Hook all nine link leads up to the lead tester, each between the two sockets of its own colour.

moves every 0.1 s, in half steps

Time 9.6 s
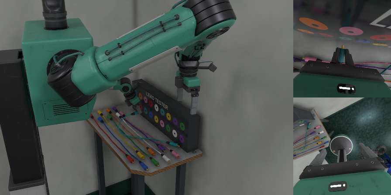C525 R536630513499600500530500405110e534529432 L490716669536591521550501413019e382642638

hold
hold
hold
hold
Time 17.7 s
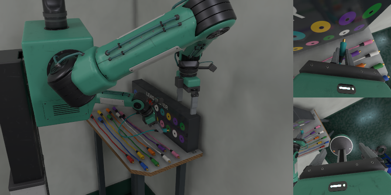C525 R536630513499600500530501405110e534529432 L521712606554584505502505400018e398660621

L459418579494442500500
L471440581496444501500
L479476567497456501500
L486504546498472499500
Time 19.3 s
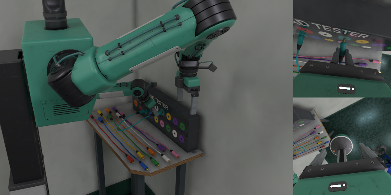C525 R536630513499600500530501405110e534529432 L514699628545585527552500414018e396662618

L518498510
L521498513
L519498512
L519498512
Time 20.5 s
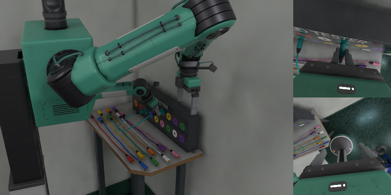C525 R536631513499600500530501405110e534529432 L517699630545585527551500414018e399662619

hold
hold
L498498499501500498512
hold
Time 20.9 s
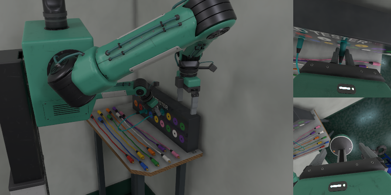C525 R536630513499600500530501405110e534529432 L517699630545585527551500414020e399662619

hold
hold
L497486497500498500500
L494464498
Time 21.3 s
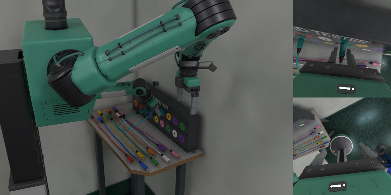C525 R536630513499600500530501405110e534529432 L516698630545585527552500414030e399662619

L495444490500506500500
L500434473501520503500
L512448449501538503500
L523478426501554504500
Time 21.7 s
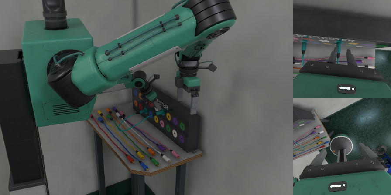C525 R536630513499600500530501405110e534529432 L517686624548585521539501408030e400659624

L529504413501562504500
L530514409501564504500
L528524410501564504500
L526538416499562504500
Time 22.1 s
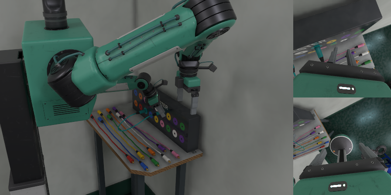C525 R536631513499600500530501405110e534529432 L524689606549587500494503400030e407656628

L525548420499562504500
L524552424501564504500
L523556426501564504500
L522560429501562504500
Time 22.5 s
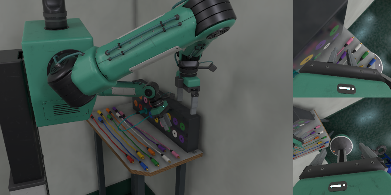C525 R536630513499600500530500405110e534529432 L529699592542589481455502411030e418656628

L521560433501562504500
L521558439501562504500
L521550452501552503500
L516536469499536502500
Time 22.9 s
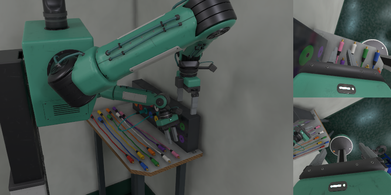C525 R536630513499600500530501405110e534529432 L534713578525590465418500443030e431656624

L509520486499522502500
L502506494
hold
hold
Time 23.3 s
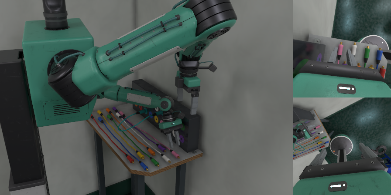C525 R536630513499600500530501405110e534529432 L536716576521590463413500451030e435656623

hold
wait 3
L498500499
hold
hold
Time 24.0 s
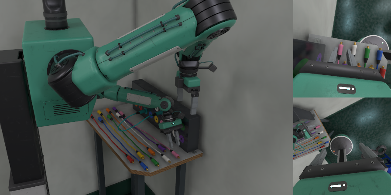C525 R536630513499600500530501405110e534529432 L536716576521590463413500451030e435656623

hold
L500518500
L501538503503500499500
L501550503
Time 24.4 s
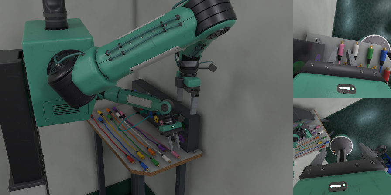C525 R536630513499600500530501405110e534529432 L536722576521591463413500451030e436657622

L502548501
L500540500
L498526499
L498512499
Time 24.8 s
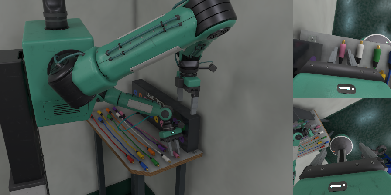C525 R536631513499600500530501405110e534529432 L537729576521591463413500451030e436659619

hold
L498498499
L498498499500500500470
hold
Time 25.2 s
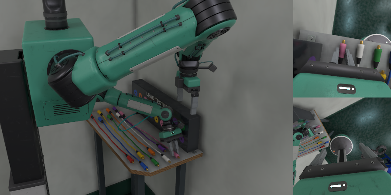C525 R536630513499600500530501405110e534529432 L537730576521591463413500451019e436659618

hold
hold
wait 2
L496488505504492499500
L491476514509482499500
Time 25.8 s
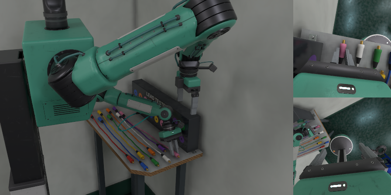C525 R536631513499600500530501405110e534529432 L537729577522591465414501449018e436659619

L481462528516468497500
L473452540521458494500
L467450551526450491500
L465454558528448492500e447510502
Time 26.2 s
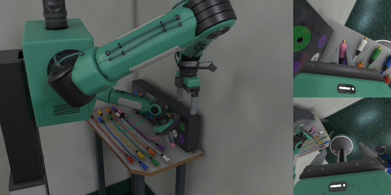C525 R536630513499600500530501405110e534529432 L531719586534593490436515425018e426659623

L465458560527446494500e456512495
L466460563527446494500
L468462563528446492500
L466464563528446492500
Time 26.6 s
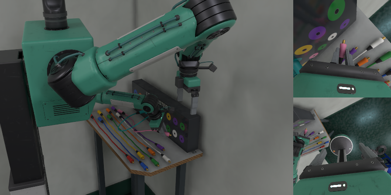C525 R536630513499600500530501405110e534529432 L524712598537591519466532411018e417661622

L467470565528446492500
L467478567527446494500
L466494569527446494500
L467512567529446494500
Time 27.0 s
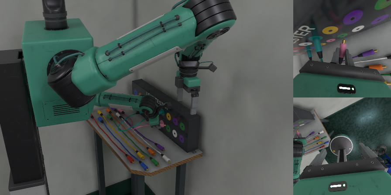C525 R536630513499600500530501405110e534529432 L517708615527581552509552415018e414663618

L472530564529446494500
L477542560525450493500
L485540548518464495500
L491530535511478497500
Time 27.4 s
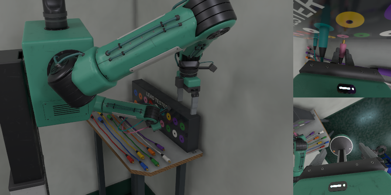C525 R536631513499600500530501405110e534529432 L513716626510570570536564432018e416667611

L497516518506490500500
L499504504502496501500
hold
L498498499
hold
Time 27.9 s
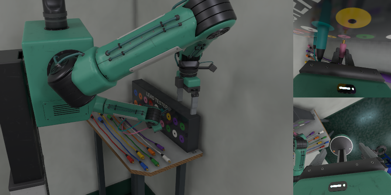C525 R536630513499600500530501405110e534529432 L512717628507569572538565434018e418668609

L500498500
L501498503500498500500
L505498506
L508498507498496499500
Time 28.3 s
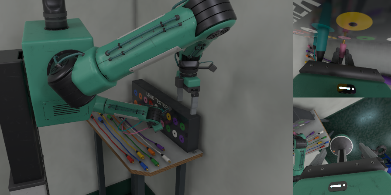C525 R536630513499600500530501405110e534529432 L513717629507569572539564434018e419668609

L512496508
L516498509
L516498509
L519498512
